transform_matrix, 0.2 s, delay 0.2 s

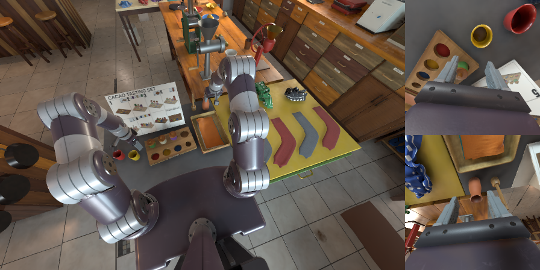R 602 -263 190, 35 -1 -94, 1 100 0, 66. L 448 255 120, 1 0 -100, 77 63 1, 63. Base. Camera 7 -20 845, 47 -15 -87, -30 -96 0
right matrix: -0.938 0.008 0.345 0.602 0.006 1.000 -0.006 -0.263 -0.346 -0.004 -0.938 0.190; gripper: 0.066
left matrix: -0.635 0.773 0.009 0.448 0.773 0.635 -0.001 0.255 -0.007 0.006 -1.000 0.120; gripper: 0.063
base: 0.000 0.000 0.000

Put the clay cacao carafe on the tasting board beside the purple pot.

right matrix: -0.938 0.008 0.345 0.602 0.007 1.000 -0.006 -0.263 -0.345 -0.003 -0.938 0.190
left matrix: -0.406 0.914 0.009 0.439 0.914 0.406 0.002 0.277 -0.002 0.009 -1.000 0.117; gripper: 0.069
